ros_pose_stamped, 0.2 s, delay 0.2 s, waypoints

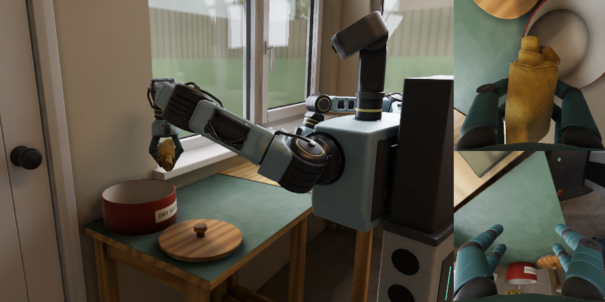R 365 -136 121, 10 36 -93, -96 29 1, 80, tips 18 -48 131, 19 48 131, -19 48 131, -19 -48 131. L 574 247 168, 0 0 -100, 46 89 0, 18, tips 19 18 131, 19 -16 131, -19 -15 131, -19 16 131. Base. Camera -380 834 466, 73 -64 -24, -66 -75 -1
right_pose: {position: {x: 0.3650, y: -0.1355, z: 0.1213}, orientation: {x: -0.586, y: 0.788, z: 0.116, w: 0.149}}
right_gripper: {position: 0.0804}
right_thumb: {thumb_x: 0.0185, thumb_y: -0.0483, thumb_z: 0.1314}
right_index: {index_x: 0.0186, index_y: 0.0483, index_z: 0.1311}
right_middle: {middle_x: -0.0186, middle_y: 0.0483, middle_z: 0.1312}
right_ring: {ring_x: -0.0186, ring_y: -0.0482, ring_z: 0.1313}
left_pose: {position: {x: 0.5740, y: 0.2471, z: 0.1683}, orientation: {x: -0.236, y: -0.972, z: 0.001, w: 0.000}}
left_gripper: {position: 0.0181}
left_thumb: {thumb_x: 0.0188, thumb_y: 0.0181, thumb_z: 0.1311}
left_index: {index_x: 0.0186, index_y: -0.0162, index_z: 0.1313}
left_middle: {middle_x: -0.0186, middle_y: -0.0149, middle_z: 0.1310}
left_ring: {ring_x: -0.0186, ring_y: 0.0159, ring_z: 0.1307}
base: {forward: 0.0000, left: 0.0000, turn_left: 0.000}

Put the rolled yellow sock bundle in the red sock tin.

right_pose: {position: {x: 0.3648, y: -0.1356, z: 0.1206}, orientation: {x: -0.588, y: 0.788, z: 0.115, w: 0.143}}
right_gripper: {position: 0.0808}
right_thumb: {thumb_x: 0.0185, thumb_y: -0.0488, thumb_z: 0.1313}
right_index: {index_x: 0.0186, index_y: 0.0485, index_z: 0.1311}
right_middle: {middle_x: -0.0186, middle_y: 0.0485, middle_z: 0.1311}
right_ring: {ring_x: -0.0186, ring_y: -0.0485, ring_z: 0.1312}
left_pose: {position: {x: 0.5749, y: 0.3491, z: 0.1684}, orientation: {x: -0.236, y: -0.972, z: -0.002, w: 0.001}}
left_gripper: {position: 0.0154}
left_thumb: {thumb_x: 0.0188, thumb_y: 0.0167, thumb_z: 0.1307}
left_index: {index_x: 0.0186, index_y: -0.0137, index_z: 0.1305}
left_middle: {middle_x: -0.0186, middle_y: -0.0138, middle_z: 0.1302}
left_ring: {ring_x: -0.0186, ring_y: 0.0145, ring_z: 0.1304}
base: {forward: -0.0005, left: 0.0000, turn_left: 0.000}
